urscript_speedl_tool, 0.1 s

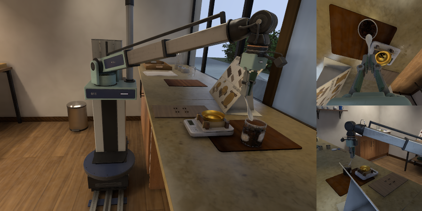R 330 165 652, -1 100 3, -89 0 -45, 6. Base. Camera 352, 2 34 94, 100 -5 0

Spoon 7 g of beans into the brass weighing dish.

speedl(in_tool([0.031, -0.002, 0.089, 0.00, -0.10, 0.00]), a=5)
rq_move(254)
set_base([0.000, 0.000, 0.00])
